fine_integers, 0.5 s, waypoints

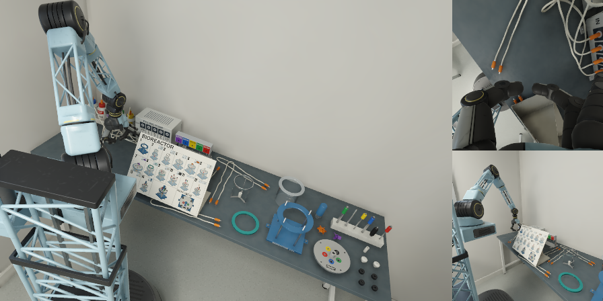R 604 162 964, 7 3 -100, 76 -65 3, 15, tips 0 -20 158, 30 125 157, 0 18 160, -30 124 158. Base. Camera -588 -432 2015, 78 1 -62, 15 -97 17
60413,16207,96357,28501,13121,1130,1465,0,-1984,15785,3034,12462,15703,0,1811,15966,-3034,12420,15750,0,0,0

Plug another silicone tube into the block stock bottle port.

55672,21705,88720,29999,5761,316,1437,0,-2041,15773,3034,12455,15710,0,1733,15968,-3034,12487,15711,6,0,-1
